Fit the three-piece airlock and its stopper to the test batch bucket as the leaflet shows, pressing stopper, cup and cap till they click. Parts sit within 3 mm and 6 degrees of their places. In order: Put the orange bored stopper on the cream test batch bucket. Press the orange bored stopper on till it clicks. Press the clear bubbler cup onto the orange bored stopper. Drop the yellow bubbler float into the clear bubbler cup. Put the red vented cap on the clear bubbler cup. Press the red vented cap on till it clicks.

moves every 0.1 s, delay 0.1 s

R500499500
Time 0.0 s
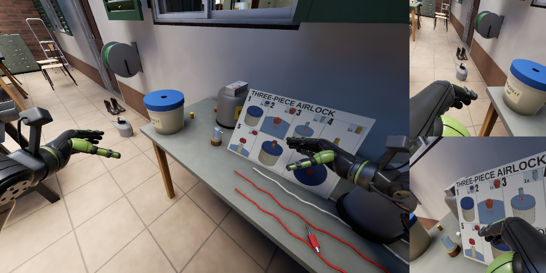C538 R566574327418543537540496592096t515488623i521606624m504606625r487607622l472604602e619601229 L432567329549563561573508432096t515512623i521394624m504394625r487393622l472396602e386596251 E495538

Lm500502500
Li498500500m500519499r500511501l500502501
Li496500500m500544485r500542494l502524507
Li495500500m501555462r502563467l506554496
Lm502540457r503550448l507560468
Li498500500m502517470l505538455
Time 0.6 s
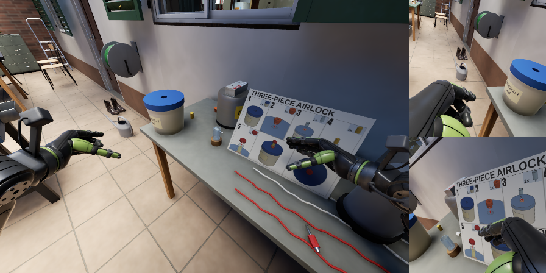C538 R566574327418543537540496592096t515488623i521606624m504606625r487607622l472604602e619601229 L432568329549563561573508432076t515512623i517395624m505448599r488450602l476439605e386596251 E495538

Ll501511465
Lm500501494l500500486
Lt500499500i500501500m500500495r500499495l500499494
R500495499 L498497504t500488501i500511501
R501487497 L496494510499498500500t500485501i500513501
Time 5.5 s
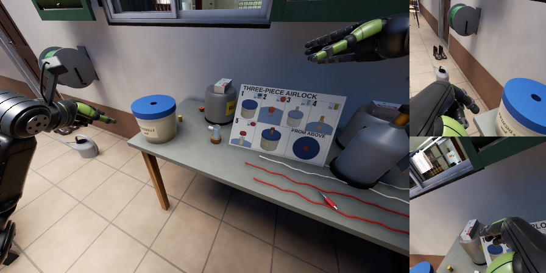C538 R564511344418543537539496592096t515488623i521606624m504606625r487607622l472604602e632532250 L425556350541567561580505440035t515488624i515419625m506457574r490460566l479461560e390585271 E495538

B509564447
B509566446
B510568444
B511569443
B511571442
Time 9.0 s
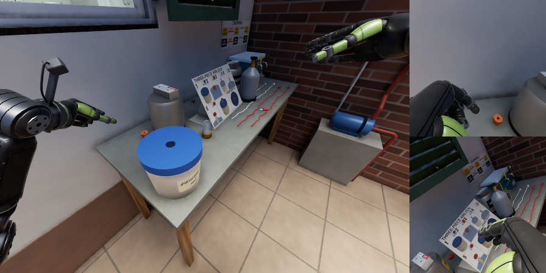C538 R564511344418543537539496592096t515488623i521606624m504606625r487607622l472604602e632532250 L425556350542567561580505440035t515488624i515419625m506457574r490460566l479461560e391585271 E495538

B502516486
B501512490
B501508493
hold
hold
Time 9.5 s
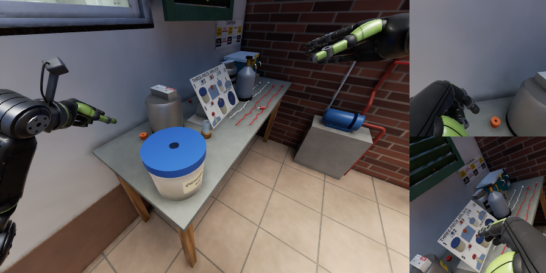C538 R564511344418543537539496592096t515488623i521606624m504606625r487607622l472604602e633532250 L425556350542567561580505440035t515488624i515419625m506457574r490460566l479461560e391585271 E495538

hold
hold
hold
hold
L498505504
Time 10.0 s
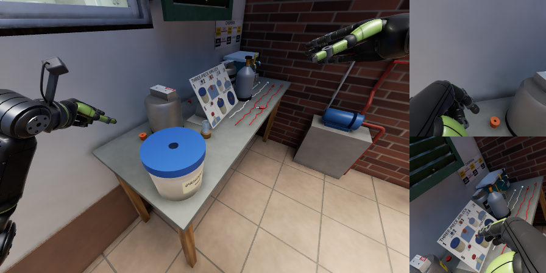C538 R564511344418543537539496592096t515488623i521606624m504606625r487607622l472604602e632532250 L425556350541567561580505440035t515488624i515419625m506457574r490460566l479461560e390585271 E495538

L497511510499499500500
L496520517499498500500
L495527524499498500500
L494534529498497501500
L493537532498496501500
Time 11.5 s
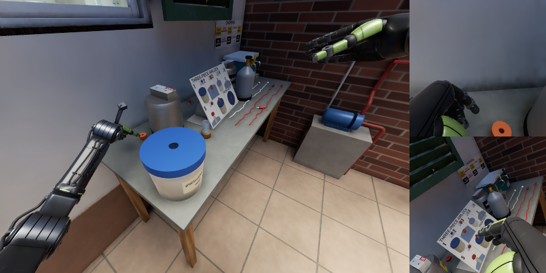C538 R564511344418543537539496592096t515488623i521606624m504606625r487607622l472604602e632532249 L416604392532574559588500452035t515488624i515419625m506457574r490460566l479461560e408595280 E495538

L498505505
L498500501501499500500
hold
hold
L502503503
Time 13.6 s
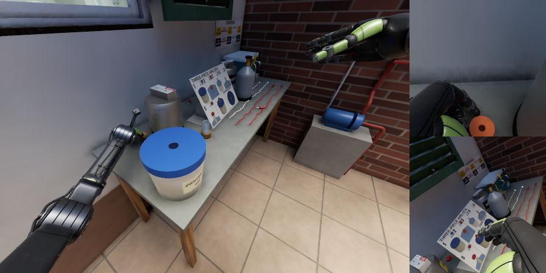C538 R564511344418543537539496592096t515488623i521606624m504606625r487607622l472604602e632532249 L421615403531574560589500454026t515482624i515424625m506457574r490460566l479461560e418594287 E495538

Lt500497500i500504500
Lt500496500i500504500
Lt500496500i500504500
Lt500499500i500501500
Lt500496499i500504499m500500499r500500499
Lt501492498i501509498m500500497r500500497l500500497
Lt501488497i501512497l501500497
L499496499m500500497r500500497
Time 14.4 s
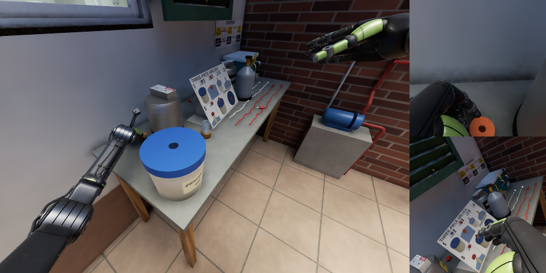C538 R564511344418543537539496592096t515488623i521606624m504606625r487607622l472604602e632532249 L420615403531574560589500454020t515477624i515429625m506457573r490460565l479461559e418594287 E495538

L499492499t501488498i502512498m500500497r500500497l501499498
L502484495500502500500i502512498m500500497r500500497l500500498
L507474489500505500500m500500497r500500497l500500498
L513467481500507500500m500500497r500500497l500500498e484499492
L519467472500509500500
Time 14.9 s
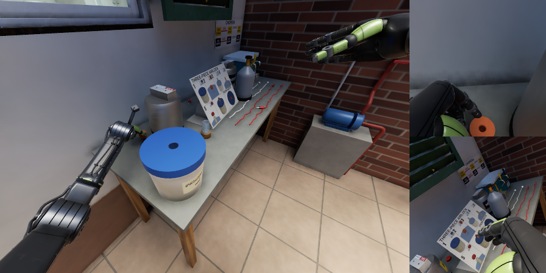C538 R564511344418543537539496592096t515488623i521606624m504606625r487607622l472604602e632532249 L422609401533574559587500451019t515477624i516430625m506456568r490460561l479460555e416593286 E495538

L524468468500510500500m500500497r500499497l500499498
L524466468500510500500
L522467471499510500500
L519471473499509499500m500499498r499499499l500499499
L515477478500508499500
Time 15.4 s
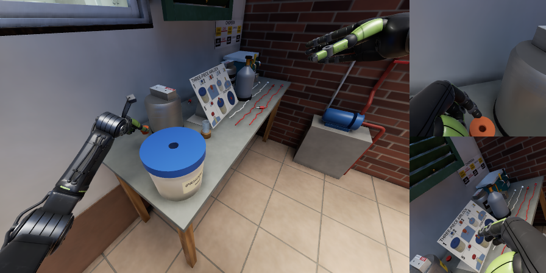C538 R564511344418543537539496592096t515488623i521606624m504606625r487607622l472604602e632532249 L434591385542574552578501437019t515477624i516430625m506456564r491459557l479459552e408594282 E495538

L510484484500506500500
L505491490499504500500r500499499l500500499
hold
L500498499
hold
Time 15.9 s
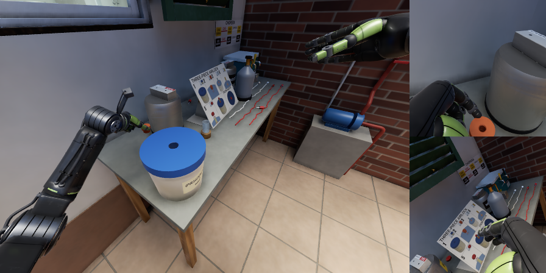C538 R564511344418543537539496592096t515488623i521606624m504606625r487607622l472604602e632532250 L439584378546575548572500430019t515477624i516430625m506455563r490458556l478458551e406593281 E495538

hold
B503500498
B511501493
B516502488
B514502490
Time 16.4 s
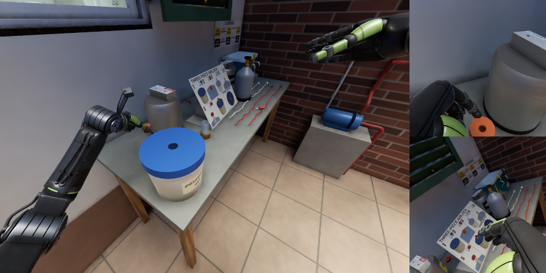C538 R564511344418543537539496592096t515488623i521606624m504606625r487607622l472604602e632532251 L439584378547574548572500430019t515477624i516430625m506455563r490458556l478458551e406593282 E495538

L498501501
hold
hold
hold
hold
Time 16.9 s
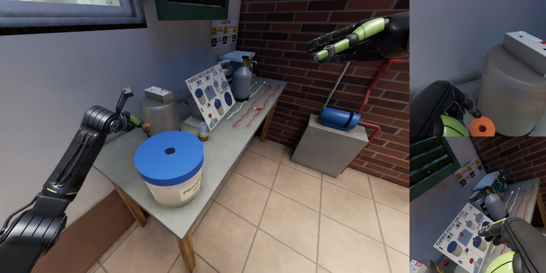C538 R564511343418543537539496592096t515488623i521606624m504606625r487607622l472604602e632532249 L439584377547574548572500430019t515477624i516430625m506455563r490458556l478458551e406593281 E495538

hold
hold
hold
hold
hold
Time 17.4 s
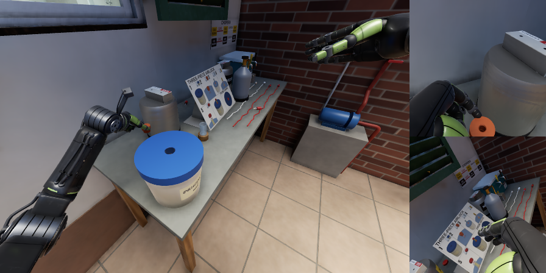C538 R564511344418543537539496592096t515488623i521606624m504606625r487607622l472604602e632532249 L439584378547575548572500430019t515477624i516430625m506455563r490458556l478458551e406593281 E495538

R499499499 L502494495500501500500
L506489491500503500500
L511480484500505500500
L515473478500507500500
L519469473501509499500
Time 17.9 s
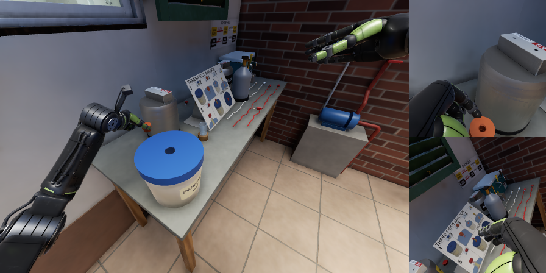C538 R564511344418543537539496592096t515488623i521606624m504606625r487607622l472604602e632532249 L442580374549575546569500427019t515477624i516430625m506455563r490458556l478458551e405592281 E495538

L521468470501510499500
L522469467500511499500
L522472465500512500500
L524479463500514500500
L526486461499516500500
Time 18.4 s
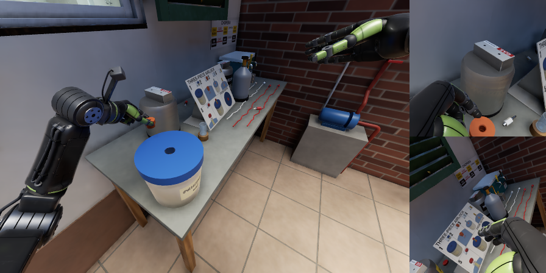C538 R564511344418543537539496592096t515488623i521606624m504606625r487607622l472604602e632532250 L454564358557574537554501416019t515477624i516430625m506455563r490458556l478458551e404587283 E495538

L529493460499516500500e500499500
L530498461500514500500
L527504466500512500500
L522507472499510500500
L515508480499507500500
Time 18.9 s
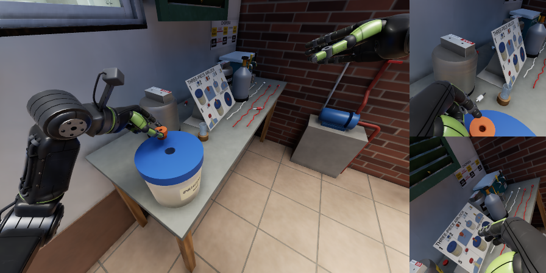C538 R564511344418543537539496592096t515488623i521606624m504606625r487607622l472604602e632532250 L470562337563574521531501405019t515477624i516430625m506455563r490458556l478458551e405588283 E495538

L509509488499505499500
L503506495500503499500
L500501498
L499499499500501500500
hold
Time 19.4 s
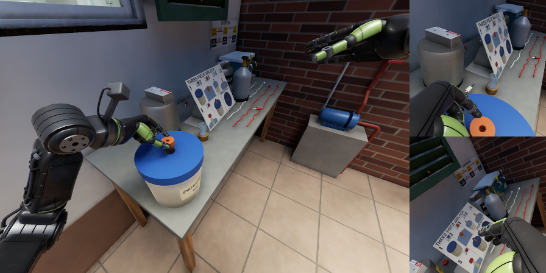C538 R564511344418543537539496592096t515488623i521606624m504606625r487607622l472604602e632532250 L474565331565574516523500403019t515477624i516430625m506455563r490458556l478458551e406592282 E495538

hold
L499504499
L499508499
L500509499
L499508499
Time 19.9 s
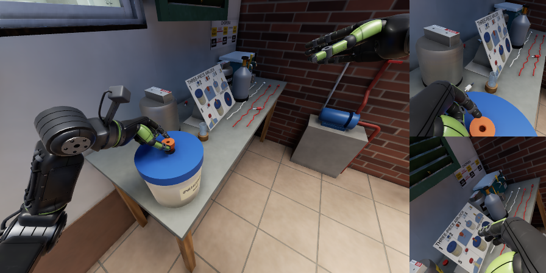C538 R564511344418543537539496592096t515488623i521606624m504606625r487607622l472604602e632532250 L475567331565574515522500403019t515477624i516430625m506455563r490458556l478458551e406593281 E495538

L499508499t502489498i501512497r500499500
L499508499
L499506499
hold
hold
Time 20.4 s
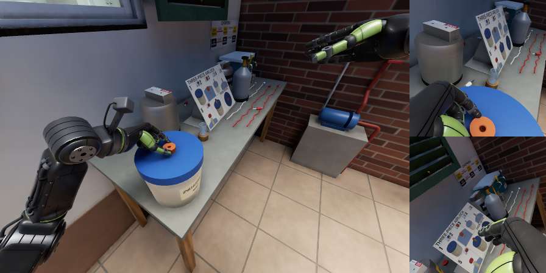C538 R564511344418543537539496592096t515488623i521606624m504606625r487607622l472604602e632532250 L475572331565574515522500403019t516477624i515430625m506455563r490457556l478458551e405596278 E495538

hold
Lt501494499i501506499
Lt500501500i500501500
Lt500502500i500498500
Lt500504500i500496500
Lt500506500i500494500m500501503r500501502l500501501
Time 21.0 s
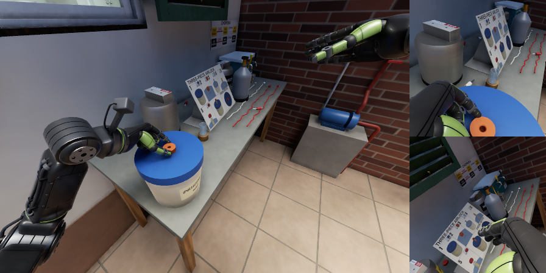C538 R564511344418543537539496592096t515488623i521606624m504606625r487607622l472604602e632532250 L475572331565574515522500403022t516479624i515429625m506455563r490457556l478458551e405596278 E495538

Lm500501506r500500504l501503503
Lt500503500m500500506r500501505l501502505
Lt499500500m500500506r500503505
L499496499m500500505r500503504l500500502
L499490499m500500504r500502503l500500502
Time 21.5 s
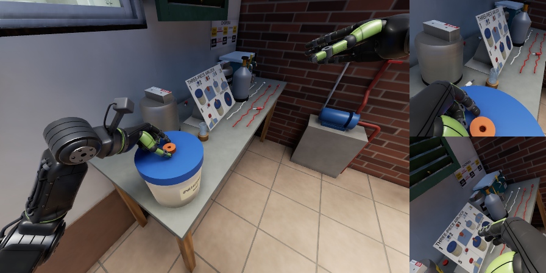C538 R564511344418543537539496592096t515488623i521606624m504606625r487607622l472604602e632532250 L475572331565574515522500403030t516484624i515423625m506456570r490459561l479461555e405596278 E495538

L499487498r500500502
L500490496r500500502l501500502
L502494492m500500501
L503497486r500500501l500500502e497497501
L503499483e491494498
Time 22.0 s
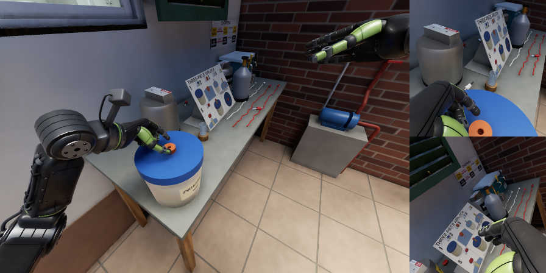C538 R564511344418543537539496592096t515488623i521606624m504606625r487607622l472604602e632532250 L475567330565574515523500403029t515483624i515423625m506456574r490460565l479461558e406593280 E495538

L502500485e491493498
L501501490e494496497
L500506496
L499509499
L499509499
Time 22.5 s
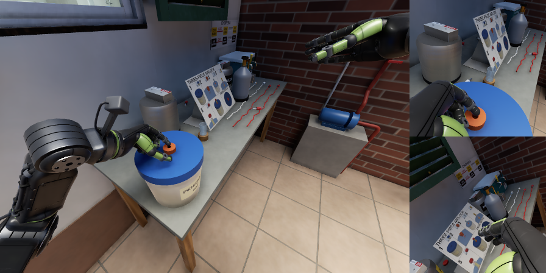C538 R564511344418543537539496592096t515488623i521606624m504606625r487607622l472604602e632532250 L477568324565574515523500403029t515483624i515423625m506456574r490460566l478461559e402592279 E495538

L499507499
L500510498
L500512499
L500514499i498501500
L501514500
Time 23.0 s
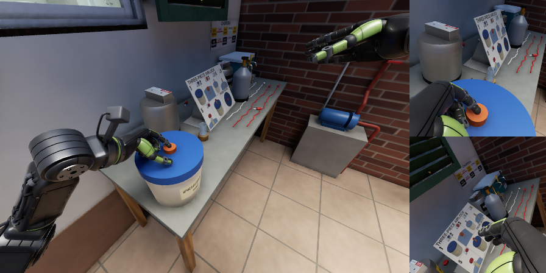C538 R564511344418543537539496592096t515488623i521606624m504606625r487607622l472604602e632532250 L476571324566573518523503403030t515483624i518422625m506456574r490460566l478461559e401594276 E495538

hold
L501510501i495502500
L501504501
L501497501i495503500
L501490501i496503500
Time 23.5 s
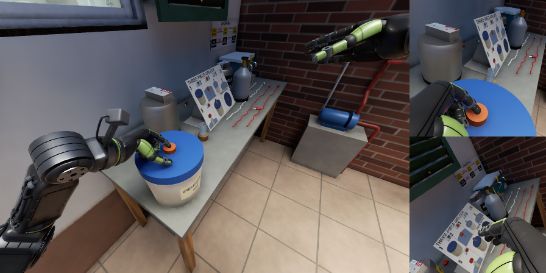C538 R564511344418543537539496592096t515488623i521606624m504606625r487607622l472604602e632532250 L476571324566573518523503403030t515483624i516421625m506456574r490460566l478461559e401594276 E495538

L500488501
L499491500i500501500
Li501500500
Li501499500
Li501499500
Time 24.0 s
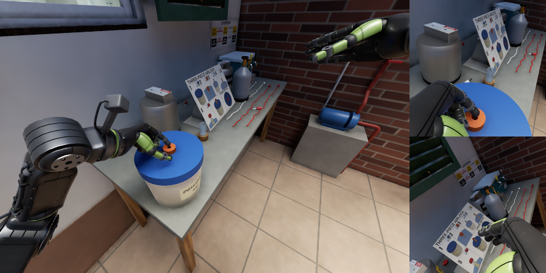C538 R564511344418543537539496592096t515488623i521606624m504606625r487607622l472604602e632532250 L477567324565574515522500403029t515483624i514423626m506456574r490460566l478461559e403591280 E495538

Rm500499500
Ri498500500m500485500r500492501l500499501
Ri496500500m500453485r500462496l502480507
Ri495500500m501445465r502437471l505448498
Rm502459453r502448450l507438471
Ri498500500m502483465r502475452l505460452
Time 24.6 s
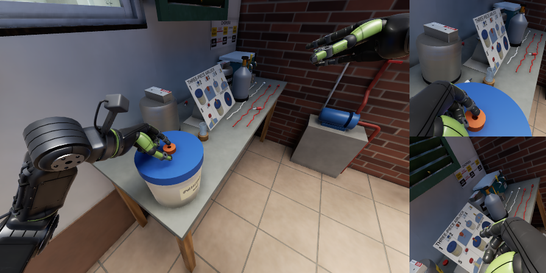C538 R564511344418543537539496592076t515488623i517605624m505552600r488552605l475564607e632532250 L477567324565574515522500403029t515483624i515423626m506456574r490460566l478461559e403591280 E495538

Rr501496474l502487463
Rl500502486
Rl501500498
R499503499t500511501i500489501r500500499l500501497 L497497499
R499511498l500500497 L494491498e494491501
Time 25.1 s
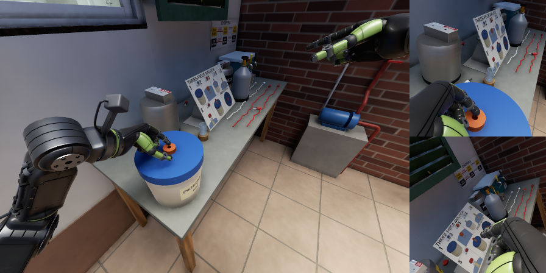C538 R564511344418543537539496592071t515488623i515605624m506543575r490540567l479539563e632532250 L477567324565574515522500403029t515483624i515423626m506456574r490460566l478461559e403591280 E495538

R500522497502500501500t500514501i500486501 L488484497e484481499
R501534496505501502500t500512500i500487500 L482478496e480477497
R501545496509501504500t500513500i500488500 L473477496
R499550496513501507500t500510500i500491500m500500499r500500499l500500499 L463482496
R496553499513501508500t500503500i500497500 L457485495
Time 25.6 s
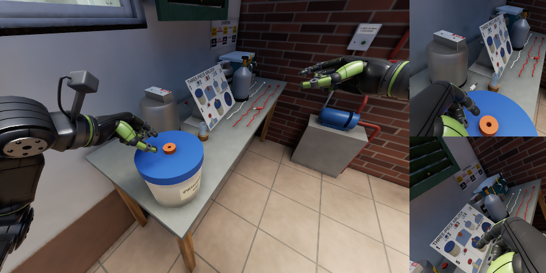C538 R565528343416535542541489591038t515510624i515582625m506543575r490540567l478539560e635548247 L467558323565574515523500403029t515483624i515422626m506456574r490460566l478461559e395582278 E495538

R492553503512501508500t500510499i500489499 L456484495
R488548507509501506500t499500500i500501500l501500500 L461485496
R484542512t500499500 L468488497
R482535515500500500500 L475492499
R481530518496501498500e493515523 L481495500
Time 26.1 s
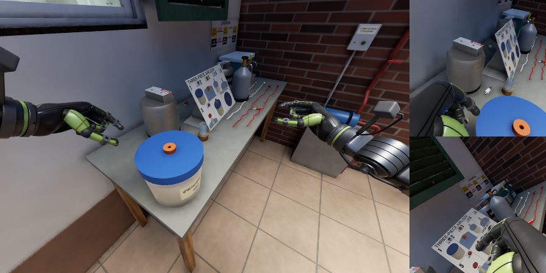C538 R559553347414519547543479588033t515513624i515580625m506543574r490540566l479539559e633572244 L447551321565574515523500403029t515483624i515422626m506456574r490460566l478461559e384579267 E495538

R481527521492501496500e488520530 L487496500
R478526524490501494500e484523536 L491497499
R473527528488500492500e478522544
R470525531487498490500e473517550
R468522534488497487500
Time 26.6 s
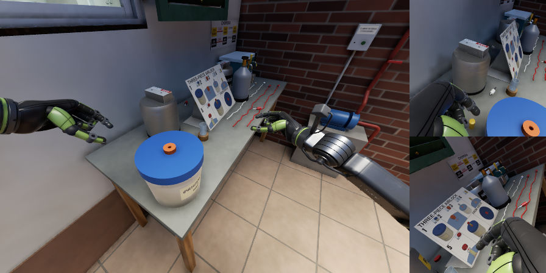C538 R547569360416534543542490590035t515513624i515581625m506543574r490540566l479539559e626583261 L442550321565574515522500403029t515483624i515422626m506456574r490460566l478461559e382579264 E495538

R467521535489496486500
R467519536490495485500
R468518536491495485500
R468517537493495487500
R468517537494496488500
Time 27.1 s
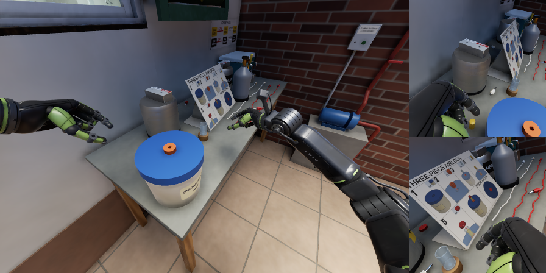C538 R529581379426562527532498595035t515513624i515581625m506543574r490540566l479539559e607585288 L442550320565574515522500403029t515483624i515422626m506456574r490460566l478461559e382578263 E495538

R468518537495497490500
R470517536497497492500
R474516532498498495500
R479513526499500497500
R486510518
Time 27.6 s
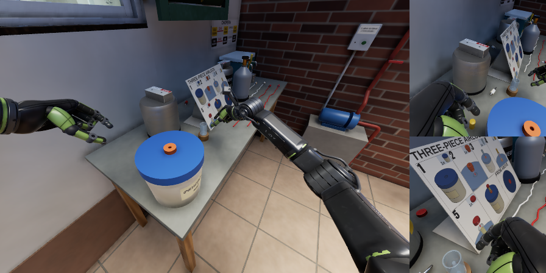C538 R513591398435574517525500597035t515513624i515581625m506543574r490540566l479539559e584579305 L442550320565574515522500403029t515483624i515422626m506456574r490460566l478461559e383578263 E495538

R492506511
R498502505
hold
hold
hold
hold
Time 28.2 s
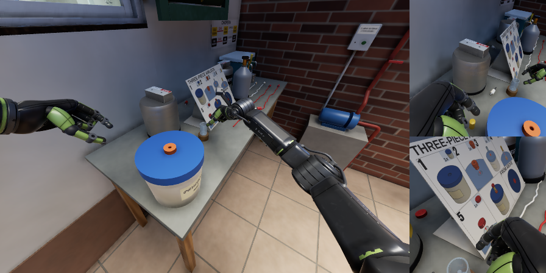C538 R510593402436574518526500596035t515513624i515581625m506543574r490540566l479539559e577578308 L442550320565574515522500403029t515483624i515422626m506456574r490460566l478461559e383578263 E495538

hold
R502499499 L502499500
hold
R502499499 L502498499
hold
hold
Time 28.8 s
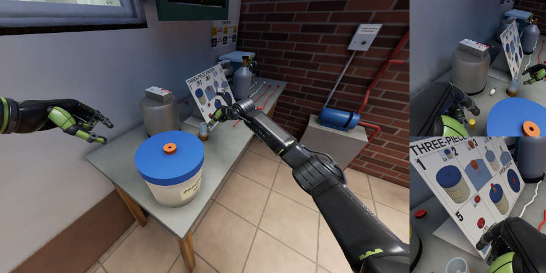C538 R510593402435574518526500596035t515513624i515581625m506543574r490540566l479539559e577578308 L442550320565574515522500403029t515483624i515422626m506456574r490460566l478461559e383578263 E495538

R497502500
R492507501
R487511502
R486513502
R488512502
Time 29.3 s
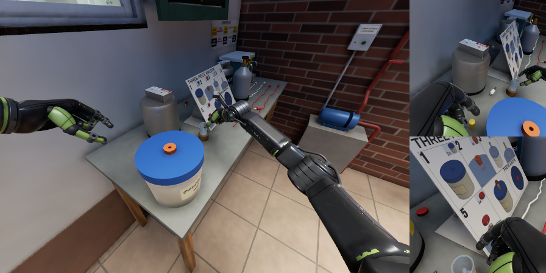C538 R506597403435574518526500596035t515513624i515581625m506543574r490540566l479539559e574579308 L442550320565574515522500403029t515483624i515422626m506456574r490460566l478461559e383578263 E495538

R492509501
R495505500
R498503500
L501499499
hold
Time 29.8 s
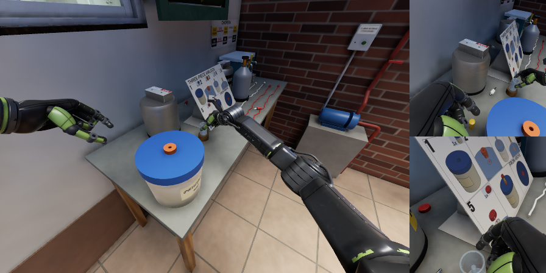C538 R502601404435574518526500596035t515513624i515581625m506543574r490540566l479539559e570580309 L442550320565574515522500403029t515483624i515422626m506456574r490460566l478461559e383578264 E495538

R501499499
hold
Rt500505500i500495500
hold
Rt500505500i500495500
Rt500504500i500495500
Rt500504500i500495500
Rt500504500i500495500
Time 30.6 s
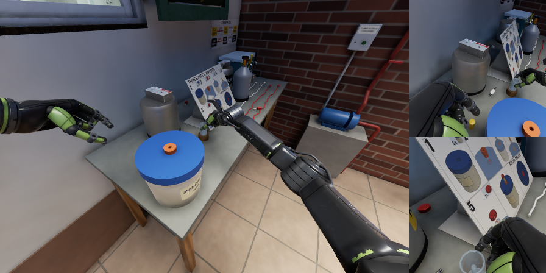C538 R502601404435574518526500596026t515518624i515575625m506543574r490540566l479539559e570580309 L442550320565574515522500403029t515483624i515422626m506456574r490460566l478461559e383578263 E495538

Rt500504500i500495500m500500501
Rt500504500i500495500
Rt499500500i499500500
Rt500505499i500495499m500501499
Rt500510498i501490498m500500497r500501498l500500498
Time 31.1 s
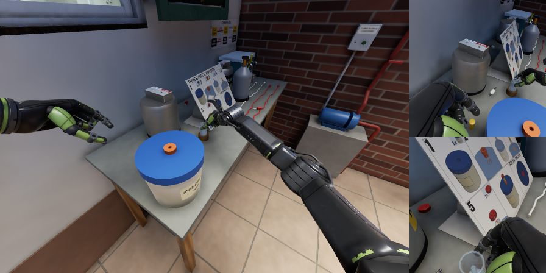C538 R502601404435574518526500596020t515522625i515571626m506543575r490540566l479539559e570580309 L442550320565574515522500403029t515483624i515422626m506456574r490460566l478461559e383578263 E495538

Rt501513497i502487497r500500497
R501498499m500500497r500500497l501500497
R501495499t501513497i501486496m500500497r500500497
R501491499m500500497r500500497l501501498
R501486499m500500497r500500497l500500498
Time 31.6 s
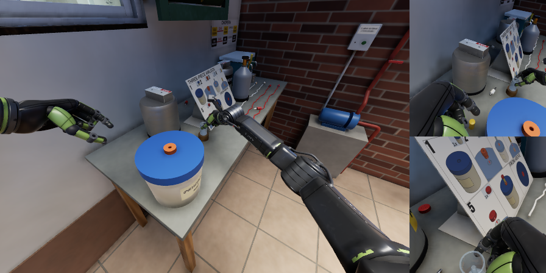C538 R502600404435574518526500596018t515523624i515569625m507543570r490540562l479539556e570580309 L442550320565574515522500403029t515483624i515422626m506456574r490460566l478461559e383578263 E495538

R500481498500499500500
R499475495i502487497m500500497r500501497l500500498
R499471491e502493502
R497466481500499500500m500500497r500501498l500501498
R493462471499498500500
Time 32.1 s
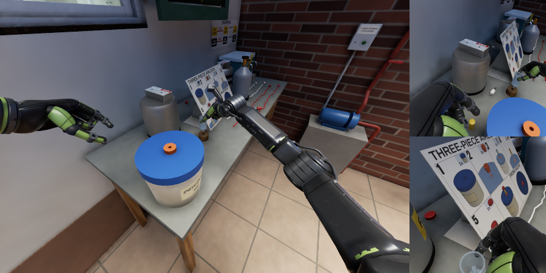C538 R501588401435574517526500597018t515523624i515569625m507543566r490541558l479540553e571576310 L442549320565574515522500403029t515483624i515422626m506456574r490460566l478461559e383578263 E495538

R491461465499498501500m500501498r499501499
R491463462499498501500l500501499
R490464461
R489465461499498500500m500501499r500501499l500501499
R489464460e498489503
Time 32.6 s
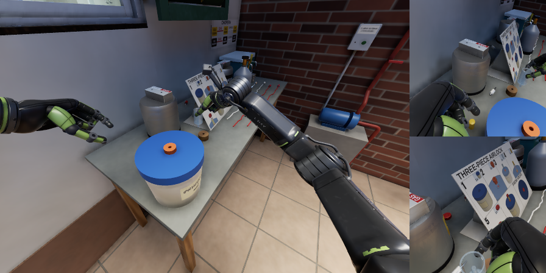C538 R496569382434574515523501597019t515523624i515569625m507544563r490542557l478541552e577571310 L442549320565574515522500403029t515483624i515422626m506456574r490460566l478461559e383578264 E495538

R489464460500498500500
R487464461500498501500
R486465460500498501500
R485470458500496500500
R484477455501495499500
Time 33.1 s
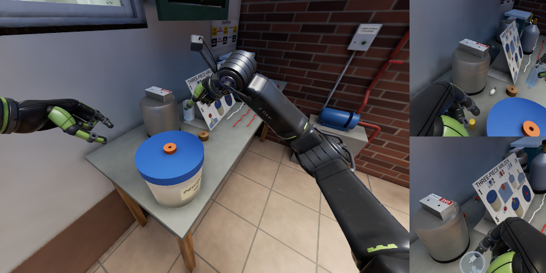C538 R489551361433573513520501598019t515523624i515569625m507545562r490542556l478542551e575564312 L442550320565574515522500403029t515483624i515422626m506456574r490460566l478461559e383578264 E495538

R483487452500495499500e488493503
R483494451500496499500e485497503 Le502502502
R485499456
R488503462500498500500e493494502
R492505473e501490501
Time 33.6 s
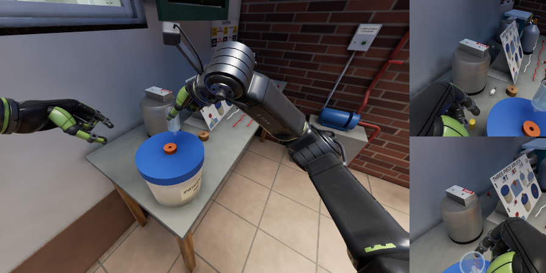C538 R480546337434574510514499599019t515523624i515569625m507545562r490542556l478542551e569560314 L442550321565574515522500403029t515483624i515422626m506456574r490460566l478461559e383579264 E495538

R496507483499498500500 Le500499499
R499503492
hold
hold
hold
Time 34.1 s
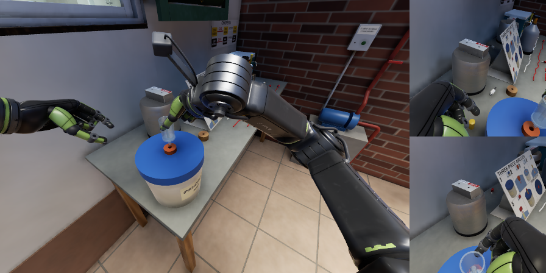C538 R478549331434574508512500599019t515523624i515569625m507545562r490542556l478542551e569557314 L442550321565574515522500403029t515483624i515422626m506456574r490460566l478461559e383579264 E495538

R500503499
R499507500
R499508500
R500507500
R501509499
